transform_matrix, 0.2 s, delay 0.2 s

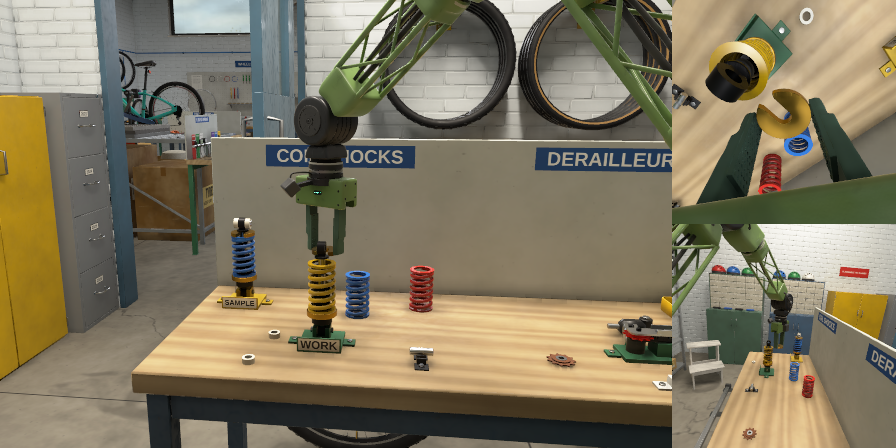R 839 127 164, 0 1 -100, 98 19 0, 50. Base. Camera 86 773 429, 73 -65 -21, -67 -75 0
matrix: -0.194 0.981 0.003 0.839 0.981 0.194 0.005 0.127 0.005 0.004 -1.000 0.164; gripper: 0.050
base: 0.000 0.000 0.000

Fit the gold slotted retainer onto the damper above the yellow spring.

matrix: -0.209 0.978 0.000 0.827 0.978 0.209 0.001 0.139 0.001 0.001 -1.000 0.161; gripper: 0.040
